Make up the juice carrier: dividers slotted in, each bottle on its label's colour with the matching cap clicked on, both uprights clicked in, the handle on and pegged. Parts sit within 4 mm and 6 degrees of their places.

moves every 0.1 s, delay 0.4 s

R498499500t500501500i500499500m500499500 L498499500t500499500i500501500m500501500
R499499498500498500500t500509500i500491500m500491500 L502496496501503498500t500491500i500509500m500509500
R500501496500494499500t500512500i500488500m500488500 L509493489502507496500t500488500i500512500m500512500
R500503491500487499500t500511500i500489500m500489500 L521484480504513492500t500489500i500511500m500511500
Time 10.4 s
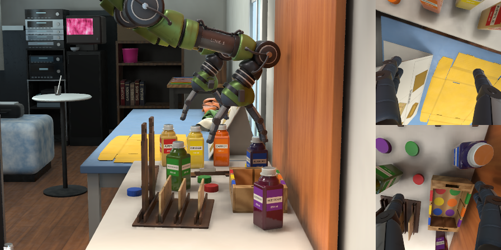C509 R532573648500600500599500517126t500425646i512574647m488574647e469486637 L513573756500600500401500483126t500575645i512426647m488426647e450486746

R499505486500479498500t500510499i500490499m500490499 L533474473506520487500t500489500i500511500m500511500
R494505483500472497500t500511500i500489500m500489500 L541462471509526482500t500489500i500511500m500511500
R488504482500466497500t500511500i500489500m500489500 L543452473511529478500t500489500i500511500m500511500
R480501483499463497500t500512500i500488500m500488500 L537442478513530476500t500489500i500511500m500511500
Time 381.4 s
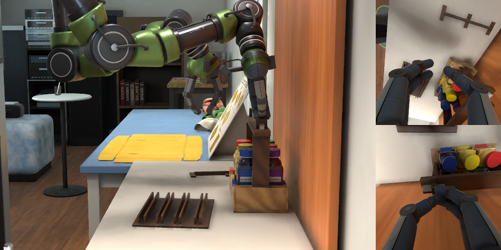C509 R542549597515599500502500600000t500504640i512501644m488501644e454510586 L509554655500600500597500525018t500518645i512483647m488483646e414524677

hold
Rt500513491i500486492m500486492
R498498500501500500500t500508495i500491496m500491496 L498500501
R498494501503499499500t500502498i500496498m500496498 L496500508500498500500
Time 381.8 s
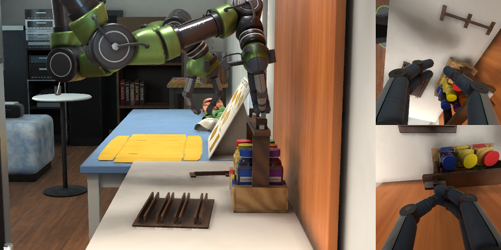C509 R542546597515599500501500600000t500504640i512501644m488501644e454510586 L509554655500600500597500525018t500518645i512483647m488483646e414524677

R499489505505498499500t500497502i500501501m500501501 L492501518500495500500
R500487519506495498500t500494503i500504502m500504502 L487501536500491499500
R502487535504492498500t500494502 L481501552500487499500
R504490555501492500500i500503501m500503501 L478500566500483499500
R505493570497494502500 L476499575500479499500
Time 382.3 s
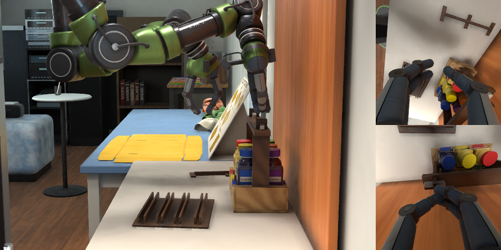C509 R542545597515599502501498600000t500501641i512502645m488502645e454510585 L508554657500600500596500527018t500518645i512483647m488483646e413524678

R505497579495497505500t500495502 L479498576501477500500
R504500583495499506500t500495502i500503501m500503501 L483498572501477501500
R500503580496502505500t500494502m500504501 L488499557501481501500
R497505572497504503500i500504501 L491499541501485501500
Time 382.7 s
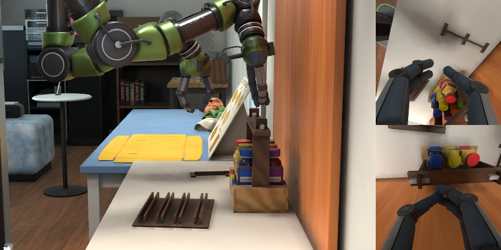C509 R543542611515599506493495600000t500500641i512503646m488503646e456507591 L503554674501600499591499541018t500518645i512483647m488483646e404524680

R494505554499507499500 L494499523
R494505536501508496500 L496498511501495500500
R495508518502507495500t500494502
R497510507
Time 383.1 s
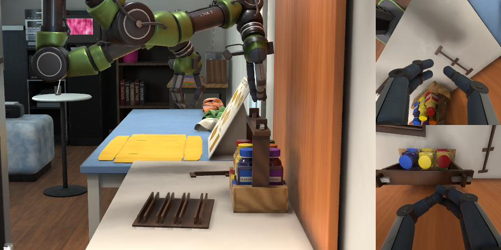C509 R544543636510600500494500600000t500499641i512503646m488503645e465494606 L498554694501600499580500560018t500518645i512483647m488483646e401524678

R498509502i500504501m500505502
Rm500503501
Rt500504498i500496498m500497498 L499500499
R499500499500500500500t500516492i500486493m500487493
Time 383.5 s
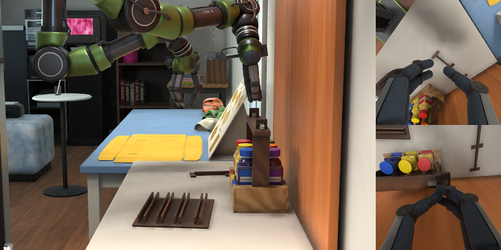C509 R543545645514599500502500600000t500497641i512505646m488505646e465490611 L498554697501600500577500563018t500518645i512483647m488483646e401524678

Rt500525485i500479488m500479488
Rt500494504i500502502m500502502
Rt500491505
Rt500489504i500505502m500505502
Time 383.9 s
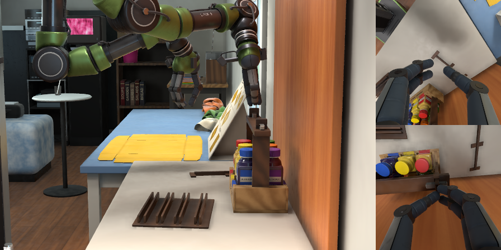C509 R543547645514599500502500600000t500497641i512504645m488504645e465490611 L498554697500600500577500564018t500518645i512483647m488483646e401524678

Rt500494501i500502500m500501500 L499499498
R499499498t500503498i500496498m500496498
Rt500516491i500486493m500486493 L499499497
Rt500525484i500479488m500479488 L499499498
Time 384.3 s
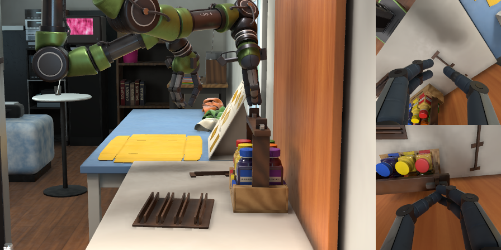C509 R543547645514599500502500600000t500493644i512506647m488506647e465490611 L498554697500600500577500564018t500518645i512483647m488483646e401524678

Rt500520487i500483490m500483490
Rt500512494i500489495m500489495
Rt500504498i500495498m500495498
Rt500498501i500500501m500500501
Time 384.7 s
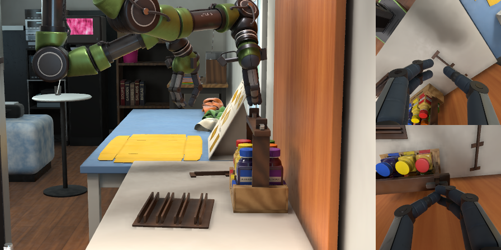C509 R543547645514599500502500600000t500498640i512501644m488501644e465490611 L498554696500600500577500564018t500518645i512483647m488483646e401524678

R498501499t500493503i500504502m500505502
R498503499t500493503i500505502
R498505499
R499506499
R499506499t500504499i500497499m500497499
R499506499t500516493i500487494m500488494
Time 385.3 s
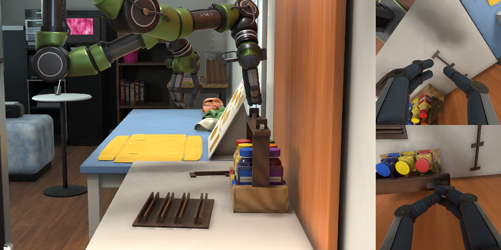C509 R543547645514599500502500600000t500495641i512503646m488504646e465490611 L498554696500600500577500564018t500518645i512483647m488483646e401524678

R499507499t500525485i500480488m500480488
R499508498t500521487i500482490m500483490
R499510498t500515492i500486493m500488494
R499510497t500508496i500491496m500491496
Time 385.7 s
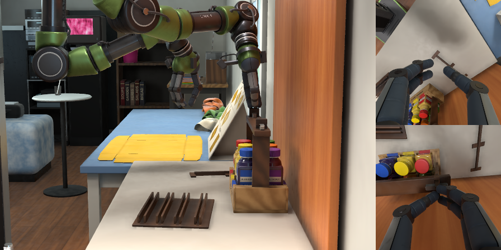C509 R543549645514599500502500600000t500495642i512504645m488503645e465490611 L498554696500600500577500564018t500518645i512483647m488483646e401524678

R499510497t500505499i500494498m500494498
R498512496t500502501i500496499m500496499
R498514496t500498503i500498500m500499500
R498516496t500496503i500499500m500499500
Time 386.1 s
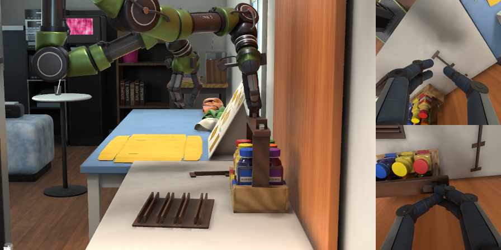C509 R543550646514599500502499600000t500500640i512501644m488501644e466490612 L498554697500600500577500564018t500518645i512483647m488483646e401524678

R500500499500500500500i500497499
Rt500495504
Rt500496503i500495498m500496498
Rt500498501i500494498m500495498
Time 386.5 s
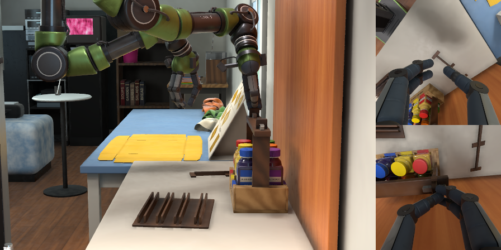C509 R543551646515599500502499600000t500502640i512505646m488504646e466489612 L497554696501600500577500564018t500518645i512483647m488483646e402524678

Rt500500501m500494497
Rt500501500i500493497m500493497
R498496497t500499501i500494498m500495498
R499491497t500494503i500499500m500499500
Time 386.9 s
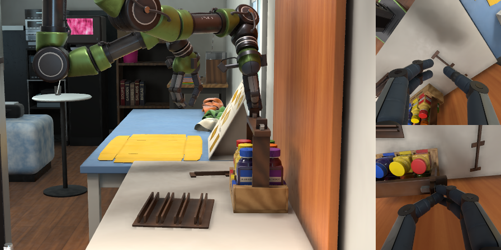C509 R543551646515599500502499600000t500501641i512504646m488504646e466489612 L498554696500600500577500564018t500518645i512483647m488483646e402524678

R499485497
R498482497t500494502
R498483498t500505497i500491496m500492496
R498488499t500508496i500489495m500490495
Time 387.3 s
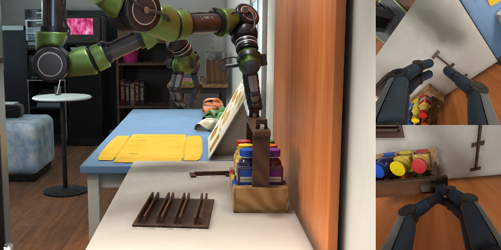C509 R543550646515599500502499600000t500500641i512504646m488504646e466489612 L498554696500600500577500564018t500518645i512483647m488483646e401524678

Rt500508496i500489495m500490495
Rt500509496i500489494m500490495
Rm500489494
Rt500510495i500489494m500489494
